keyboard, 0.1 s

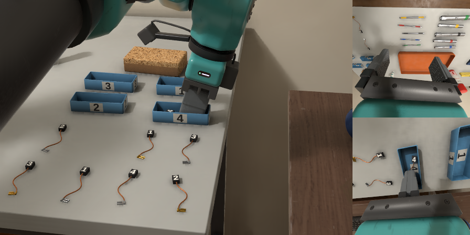R 19 410 756, -26 97 4, 15 0 99, 0. L -477 187 665, 0 100 0, -94 0 34, 94. Camera 432, -1 49 87, 100 2 0

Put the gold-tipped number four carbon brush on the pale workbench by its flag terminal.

R> r5
